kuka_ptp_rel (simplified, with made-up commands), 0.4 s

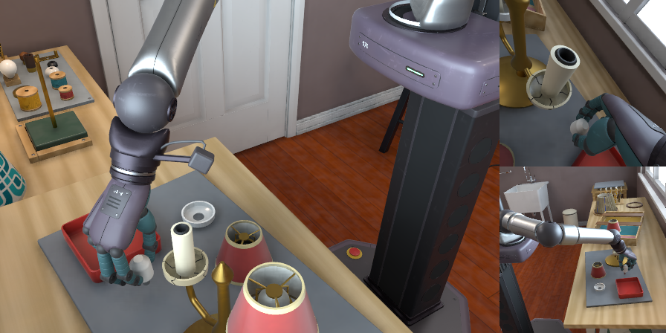R joints 37 87 67 83 86 -41 -159, 630 74 70, -15 -6 -99, 86 49 -16, 23, tips 15 27 124, 24 64 126, 6 65 125, -11 43 56, -22 42 51. Torso joints 776. Base. Camera 732 566 608, -40 -69 -60, -87 50 0

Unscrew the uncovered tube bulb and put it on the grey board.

PTP_REL {A1 3.06, A2 0.72, A3 -1.37, A4 3.77, A5 -7.08, A6 6.39, A7 4.42}
GRIP(7.5)
